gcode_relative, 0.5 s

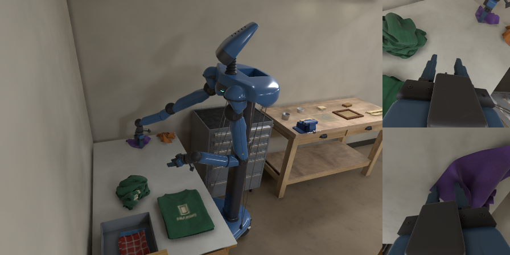R 628 -441 15, 4 -1 -100, 38 -92 3, 38. L 436 76 170, 62 -57 -54, -68 -74 0, 45. Base. Camera 666 1447 1206, -23 -85 -48, -97 24 3

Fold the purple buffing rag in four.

T1 G91 G1 X-0.8 Y0.2 Z-1.1 A-0.1 B-0.1 C0.0 S32.5
